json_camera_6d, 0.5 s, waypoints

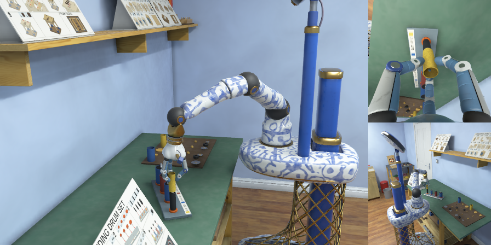R -48 216 1437, -8 94 32, -97 -15 20, 23, tips 0 -20 146, 17 10 146, -16 9 146. Base. Camera 772, -3 -96 -28
{"arm": {"position": [-0.048, 0.216, 1.437], "rotation": [-0.236, 0.296, -0.925, -0.968, -0.154, 0.198], "gripper": 0.023, "thumb": [0.000, -0.020, 0.146], "index": [0.017, 0.010, 0.146], "middle": [-0.016, 0.009, 0.146]}, "base": [0.000, 0.000, 0.000]}

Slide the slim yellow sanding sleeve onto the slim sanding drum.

{"arm": {"position": [-0.047, 0.242, 1.445], "rotation": [-0.236, 0.296, -0.925, -0.969, -0.146, 0.201], "gripper": 0.008, "thumb": [0.000, -0.007, 0.140], "index": [0.002, 0.000, 0.138], "middle": [-0.001, 0.001, 0.138]}, "base": [0.000, 0.000, 0.000]}
